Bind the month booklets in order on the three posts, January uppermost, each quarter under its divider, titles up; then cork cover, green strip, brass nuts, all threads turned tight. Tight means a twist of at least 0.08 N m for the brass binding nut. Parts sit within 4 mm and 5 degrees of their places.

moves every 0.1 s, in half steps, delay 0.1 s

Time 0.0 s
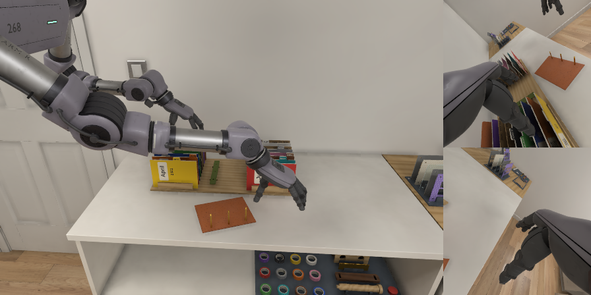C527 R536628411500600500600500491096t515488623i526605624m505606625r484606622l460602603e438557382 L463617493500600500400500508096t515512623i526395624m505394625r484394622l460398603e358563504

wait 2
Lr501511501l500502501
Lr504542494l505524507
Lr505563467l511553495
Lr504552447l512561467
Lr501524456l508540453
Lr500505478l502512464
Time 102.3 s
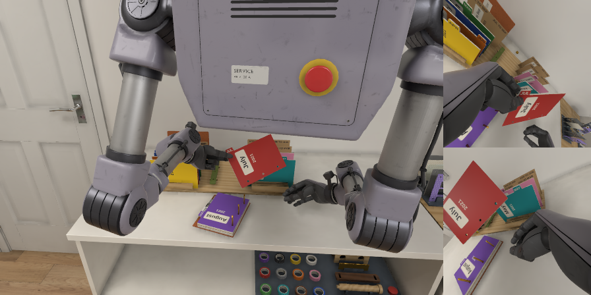C527 R552654447412547503511515598004t515537625i521557625m505557625r488557622l470558610e569596351 L501623461596522514525444421000t515459623i521446624m505448625r488458556l472461551e446586354

L460518458474480484500
L460520458472480483500
L459522459475480483500
L461524459475480483500
L461528459475480483500
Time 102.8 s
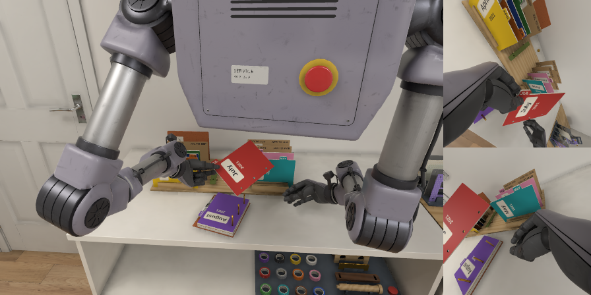C527 R552654447412547503511515598004t515537625i521557625m505557625r488557622l470558610e569596351 L490629450595512529527423443000t515459623i521446624m505448625r488458556l472461551e435576345

L463530461475480483500
L464532462474480484500
L467534462472478483500
L470538467475480483500
L472542469475480483500
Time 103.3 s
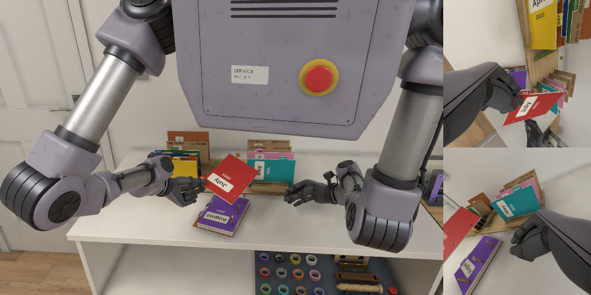C527 R552654447412547503511515598004t515537625i521557625m505557625r488557622l470558610e569596351 L481636441590506543523409466000t515459623i521446624m505448625r488458556l472461551e429570342

L479540475478482485500
L485540481480486487500
L491536489483488489500
L494530495487490493500
L500522497493494496500
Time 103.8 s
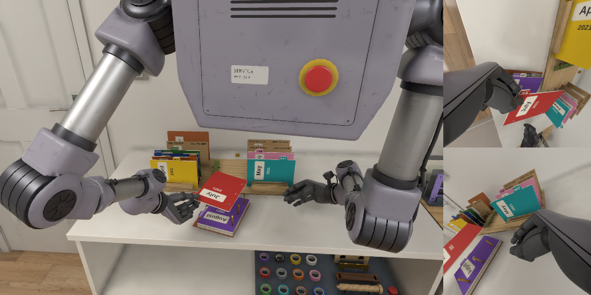C527 R552654447412547503511515598004t515537625i521557625m505557625r488557622l470558610e569596351 L476647437583505555515402486000t515459623i521446624m505448625r488458556l472461551e427569342

L501514499
L500506500
hold
hold
L504508498501502499500
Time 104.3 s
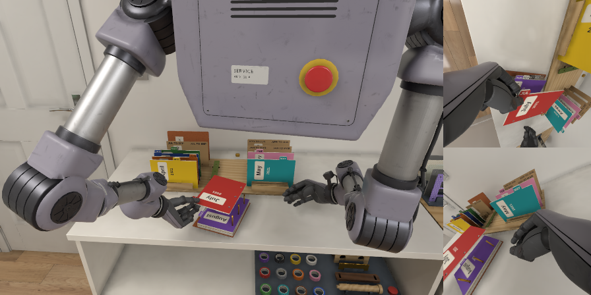C527 R552654447412547503511515598004t515537625i521557625m505557625r488557622l470558610e569596351 L476649436582505557514402489000t515459623i521446624m505448625r488458556l472461551e429571342

L510516498
L511520500503502497500
L510520498
L506518497501502499500
L504518498
